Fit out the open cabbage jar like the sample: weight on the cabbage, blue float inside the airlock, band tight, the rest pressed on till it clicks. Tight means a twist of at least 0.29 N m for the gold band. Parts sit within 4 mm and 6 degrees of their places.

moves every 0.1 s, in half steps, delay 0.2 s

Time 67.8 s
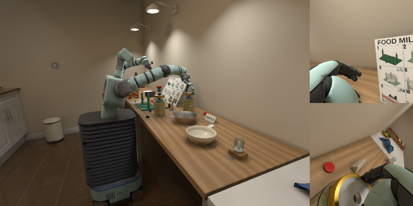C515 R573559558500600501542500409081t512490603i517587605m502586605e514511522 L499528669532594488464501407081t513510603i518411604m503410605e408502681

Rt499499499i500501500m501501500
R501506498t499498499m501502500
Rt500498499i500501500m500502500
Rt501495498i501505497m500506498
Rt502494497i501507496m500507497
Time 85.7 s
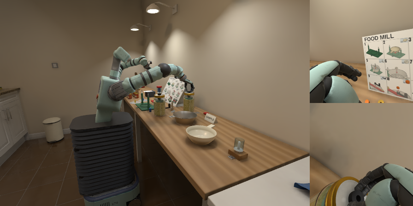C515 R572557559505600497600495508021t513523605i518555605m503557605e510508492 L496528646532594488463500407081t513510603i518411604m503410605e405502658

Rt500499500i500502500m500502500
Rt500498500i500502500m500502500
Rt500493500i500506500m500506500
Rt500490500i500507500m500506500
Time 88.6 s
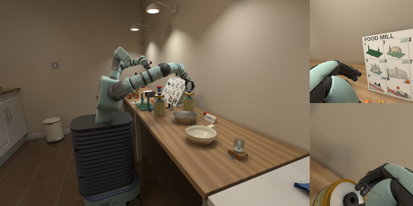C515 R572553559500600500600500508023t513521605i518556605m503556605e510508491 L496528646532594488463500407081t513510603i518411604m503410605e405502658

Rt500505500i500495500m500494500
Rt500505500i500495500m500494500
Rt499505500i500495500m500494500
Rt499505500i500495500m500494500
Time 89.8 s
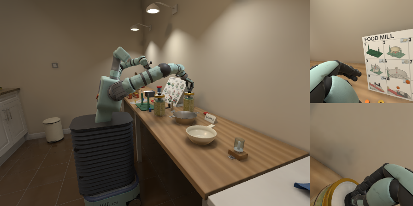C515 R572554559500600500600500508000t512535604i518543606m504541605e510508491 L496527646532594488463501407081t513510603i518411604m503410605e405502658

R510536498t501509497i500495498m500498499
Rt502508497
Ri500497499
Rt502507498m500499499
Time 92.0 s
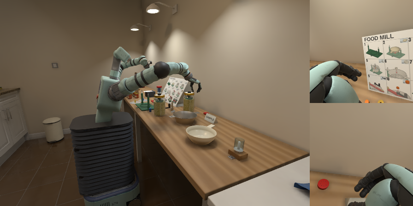C515 R574549513510596527594500467028t512519604i518560605m503560605e501507446 L496527646532594488463500407081t513510603i518411604m503410605e405502658

R502506397503528499500
R501506399503528497500
R499506398503528497500
R499508398502528501500
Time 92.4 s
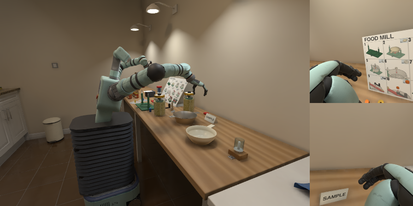C515 R574550490517594528585500447062t512502605i518576605m503577605e493510434 L496528646532594488463500407081t513510603i518411604m503410605e405502658

R499508398499528502500
R501508399497528501500
R501510399497528501500
R501512399497528501500
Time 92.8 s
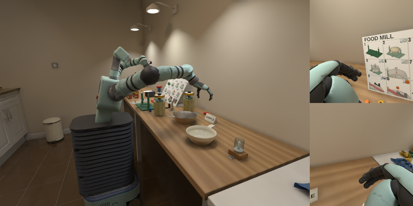C515 R575552467523594525572501430064t512501605i518577605m503578605e486513427 L496527645532594488463501407081t513510603i518411604m503410605e405502658

R500514400497526501500
R500514400497522501500
R500516400500524500500
R500518400501528498500
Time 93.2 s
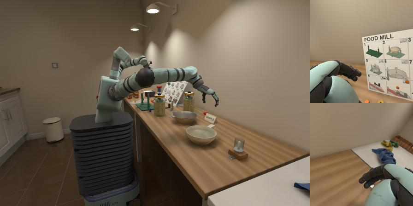C515 R575556445526595519556500417064t513501605i518577605m503578605e482515422 L496528645532594488463501407081t513510603i518411604m503410605e405502658

R500520400499532497500
R500520402499532497500
R501520405499530497500
R501520409499528497500
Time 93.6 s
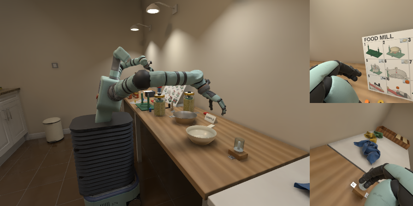C515 R576561422531594513537501407064t513501605i518577605m503578605e480517420 L496527645532594488463501407081t513510603i518411604m503410605e405502658

R499516424499522497500
R498512447501516498500
R499504471500510500500
R498498490
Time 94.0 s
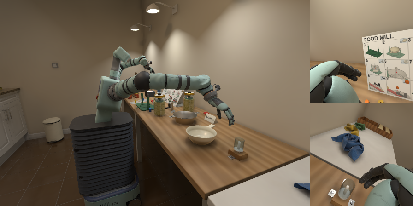C515 R577565404534594507519501402064t513501605i518577605m503578605e482519421 L496528645532594488463501407081t513510603i518411604m503410605e405502658

R498496499498500499500
hold
hold
hold
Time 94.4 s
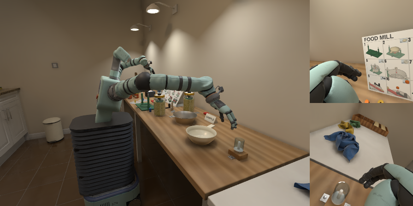C515 R577566401534594506517500401064t513501605i518577605m503578605e482519421 L496528645532594488463501407081t513510603i518411604m503410605e405502658

hold
R498494506
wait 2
R498498499i500499500m500499500
R511510489t500502500i500498500e522498516
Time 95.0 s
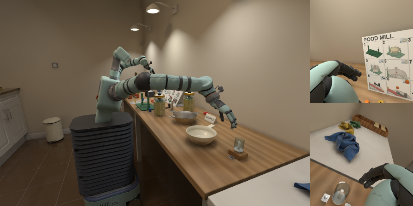C515 R577566402534594506517500401064t513501605i518577605m503578605e482519421 L496528645532594488463501407081t513510603i518411604m503410605e405502658

R527524477t500507500i500495500m500498500
R540532467t500505500m500495500
R543542464t500505500i500495500
R530544474t500503500m500495500
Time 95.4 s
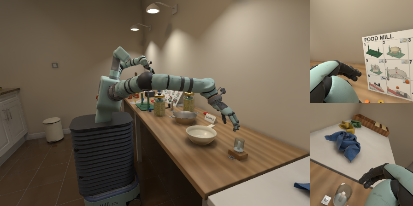C515 R581570398534594506517500401059t513504605i518574605m503577605e489520426 L496528645532594488463501407081t513510603i518411604m503410605e405502658

R512542486t500503500i500497500m500499500
R500542496t500508500i500495500m500498500
R496542500t500499500i500499500m501500500
R497536501t500504500i500497500m500497500
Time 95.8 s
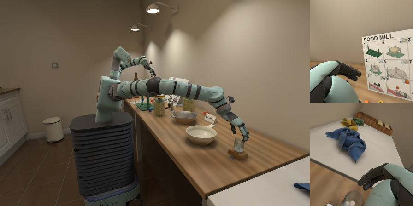C515 R587580393534594506517500401051t513508605i518570605m503572605e496527430 L496528645532594488463501407081t513510603i518411604m503410605e405502658

R497530501t500501500i500498500m500498500
R497518501t500504500i500495500m500495500
R497504501t500504500i500495500m500495500
Rt500504500i500495500m500495500
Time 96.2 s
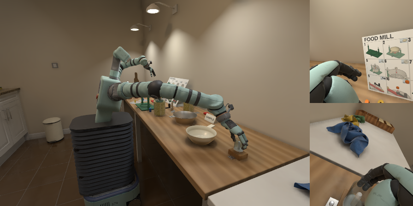C515 R587588393534594506517500401044t513511605i518567605m503570605e497530431 L496528645532594488463501407081t513510603i518411604m503410605e405502658

Rt500504500i500495500m500495500
Rt500504500i500495500m500495500
Rt500504500i500501500m500495500
Rt500499500i500501500m500495500
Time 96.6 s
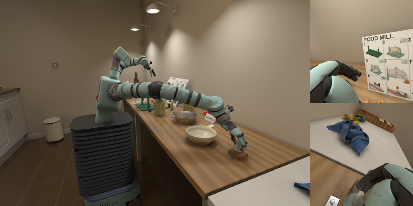C515 R587589393534594506517500401035t513515605i518561605m503564605e497530431 L496528645532594488463501407081t513510603i518411604m503410605e405502658

Rt500504499i500497499m500499499
R497492503t500509498i500493499m500498499
R497474503t501512498i500492499m500498499
R496454505t501510498i500494499m500497499
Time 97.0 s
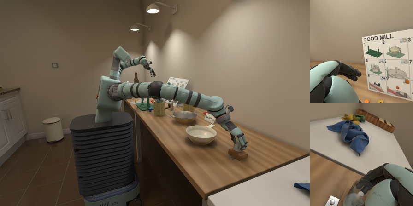C515 R587589393534594506517500401034t513515605i518561605m503562605e497530431 L496528645532594488463501407081t513510603i518411604m503410605e405502658

R494448524500496500500t501510498i499493499m500496499
R492452546500492500500
R490460572500488500500
R489466593502486501500t501512498i500492498m500495499
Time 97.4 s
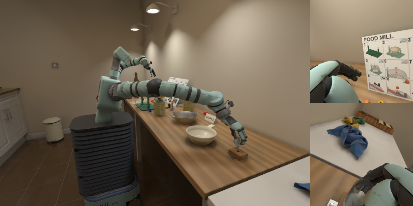C515 R587580396534594506519500402032t513517604i518560605m503562605e494524429 L496528645532594488463501407081t513510603i518411604m503410605e405502658

R490468602502484501500t501513498i500491498
R489470604502484501500
R487470603502484501500t501514497
R488470601502482501500
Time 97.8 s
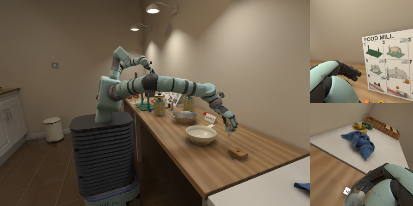C515 R585574416533594510529500404031t513517604i518560605m503562605e489519427 L496528645532594488463501407081t513510603i518411604m503410605e405502658

R488470601502482501500
R489470604501484503500e515482521
R490470602501484503500
R489470604502482501500
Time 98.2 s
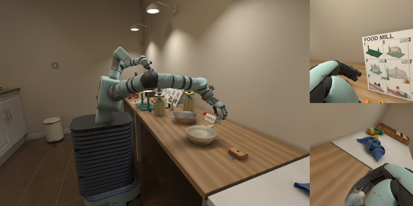C515 R583568439531594515541501409031t513517604i518560605m503562605e490516428 L496528645532594488463501407081t513510603i518411604m503410605e405502658

R488470601502482501500
R488470601502484501500
R488472601501484503500
R489470599501484503500
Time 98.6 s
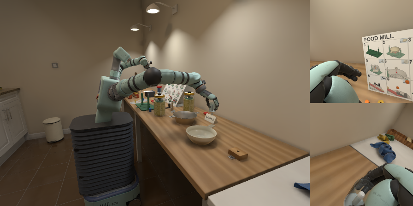C515 R581562462528594519552502415031t513517604i518560605m503562605e493513433 L496528646532594488463501407081t513510603i518411604m503410605e405502658

R489470599502482501500
R489470599502482501500
R489470599502484501500e527480555
R489470599502484501500
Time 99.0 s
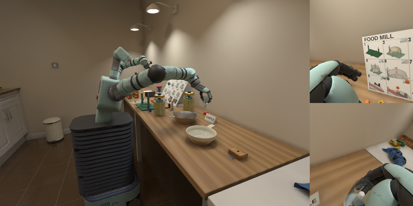C515 R579556484524594523563503422031t513517604i518560605m503562605e499510442 L496528646532594488463501407081t513510603i518411604m503410605e405502658

R489470599500484500500
R489470599500484500500
R491470600502482501500
R488470601502482501500
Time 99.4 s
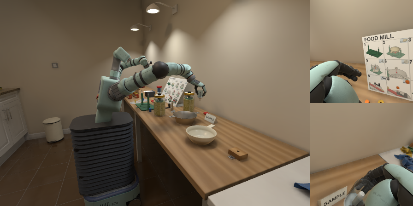C515 R577550507521594526572503430031t513517604i518560605m503562605e504505455 L496528646532594488463501407081t513510603i518411604m503410605e405502658

R489470599502484501500
R489470599502484501500
R489470599500482500500
R490472598500484500500
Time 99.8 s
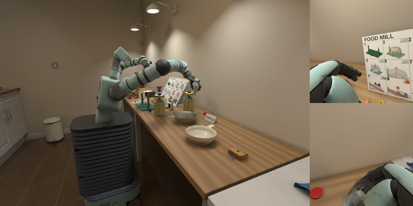C515 R575544529516594529580505440031t513517604i518560605m503562605e507503470 L496528646532594488463501407081t513510603i518411604m503410605e405502658

R490472596503484499500
R490476587503484499500t500513498i499491498m501495499
R491492563500488500500
R495506539
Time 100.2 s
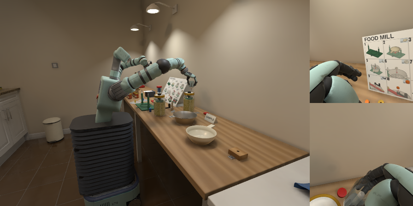C515 R573539551512594531587505451031t513517604i518560605m503562605e508502487 L496528646532594488463501407081t513510603i518411604m503410605e405502658

R498506516503498499500
hold
hold
hold
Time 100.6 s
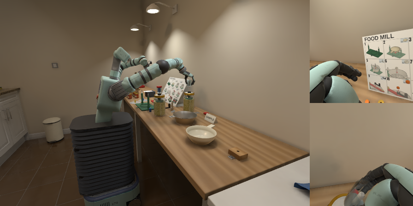C515 R572539560510594531589505454031t512517605i518560605m504562605e508503491 L496528646532594488463500407081t513510603i518411604m503410605e405502658

hold
hold
R498498495
R499498493
R499498493
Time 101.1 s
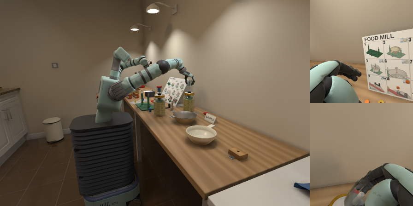C515 R572539559511594532589505454031t512517605i518560605m504562605e508503491 L496528646532594488463500407081t513510603i518411604m503410605e405502658

hold
hold
R499510497497500501500
R499522497495500502500
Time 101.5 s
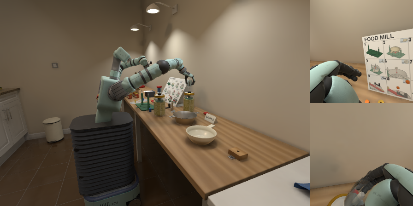C515 R572540559511594532589505454031t512517605i518560605m504562605e508503490 L496528646532594488463500407081t513510603i518411604m503410605e405502658

R499524497
R499518497
R499510497
hold
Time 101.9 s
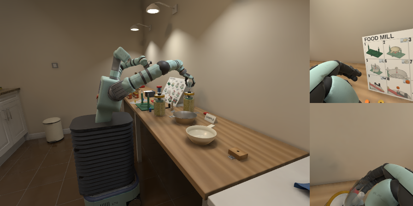C515 R573545559510595529589505454031t512517605i518560605m504562605e509505491 L496528646532594488463500407081t513510603i518411604m503410605e405502658

hold
R497496497
R497498497
R499504497
R499510497
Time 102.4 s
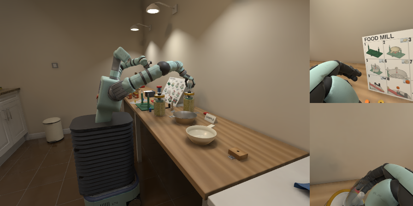C515 R573546559510595529589505454031t512517605i518560605m504562605e509505491 L496528646532594488463500407081t513510603i518411604m503410605e405502658

R499512497
R499510497t501510498i500493499m500496499
Rt500504500i500498500m500499500
R497500497t500499500i500501500m500501500
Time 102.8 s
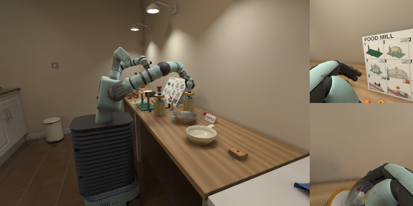C515 R573548559510595529589505454031t512517605i518560605m504562605e510506491 L496528646532594488463500407081t513510603i518411604m503410605e405502658

Rt500499500i500501500
Rt500498500i500502500m500502500
Rt500498500i500502500m500503500
Rt500495500i500507500m500506500
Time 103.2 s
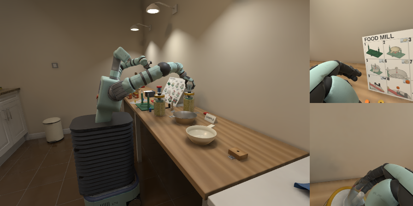C515 R573549558510595529589505454036t512514605i518562606m504564606e510507490 L496528646532594488463500407081t513510603i518411604m503410605e405502658

Rt500492500i500510500m500508500
hold
Rt500496500
hold
hold
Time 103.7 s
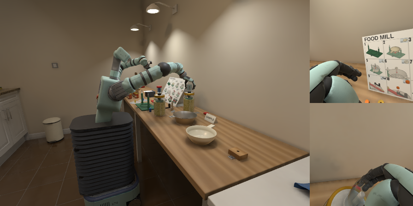C515 R573549559510595529589505454052t512507605i518571606m503572606e510507490 L496528646532594488463500407081t513510603i518411604m503410605e405502658

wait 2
R499474497
R498450499
R496436498
R492432499i500498500m500497500
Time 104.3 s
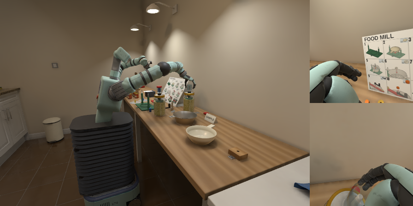C515 R573544559510595529589505454053t512507605i518572606m503572606e509504491 L496528646532594488463500407081t513510603i518411604m503410605e405502658

R471436507501496498500i500499500m500499500
R444446520501494498500t501505500i500497500m500498500
R425452525501494498500t501503500i500497500m500496500
R414454529501492498500t500503500i500496500m500495500
